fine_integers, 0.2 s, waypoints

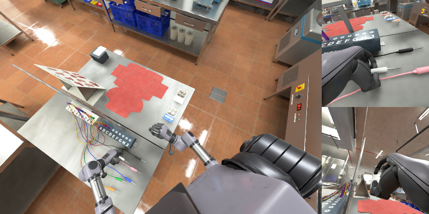R 333 -34 175, 73 63 -28, 44 -10 89, 8, tips 15 30 108, 22 63 109, 5 43 74, -11 40 66, -27 38 60. L 320 242 -6, -36 -23 -90, -63 77 6, 3, tips 16 -33 108, 22 -57 110, 5 -43 74, -11 -40 66, -27 -38 59. Base. Head -34 69. Camera 206 -32 861, 30 -20 -93, -57 -82 0
33349,-3441,17483,13349,18852,16755,804,1525,3021,10813,2234,6302,10941,500,4348,7428,-1130,3999,6600,-2704,3758,5960,31970,24249,-575,9272,-25421,1261,257,1616,-3277,10772,2180,-5737,10951,500,-4330,7389,-1134,-4039,6563,-2711,-3792,5918,0,0,0,-6007,12010

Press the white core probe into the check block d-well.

33330,-3449,17484,13351,18854,16754,819,1506,3012,10775,2210,6314,10946,500,4348,7437,-1157,4076,6558,-2749,3831,5899,31938,24252,-660,9264,-25418,1276,0,1916,-5677,9472,1980,-3537,9351,500,-4329,7101,-1134,-4039,6275,-2711,-3792,5632,16,14,-1,-5998,12008
